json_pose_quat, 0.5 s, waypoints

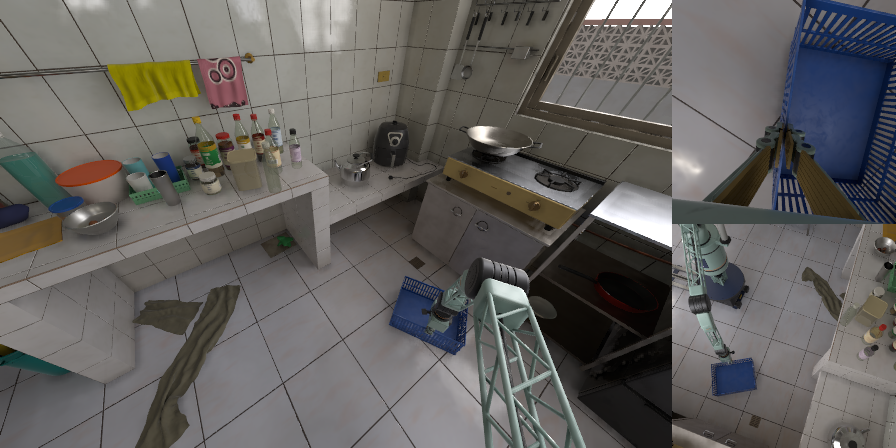R 769 435 150, 7 4 -100, 87 49 8, 5. Base. Head 56 42. Camera 27 279 1453, 42 62 -67, 83 -56 0
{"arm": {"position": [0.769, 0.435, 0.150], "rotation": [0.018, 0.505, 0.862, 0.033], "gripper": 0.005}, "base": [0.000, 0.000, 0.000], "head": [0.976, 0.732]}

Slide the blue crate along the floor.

{"arm": {"position": [0.687, 0.387, 0.150], "rotation": [0.016, 0.505, 0.862, 0.030], "gripper": 0.000}}
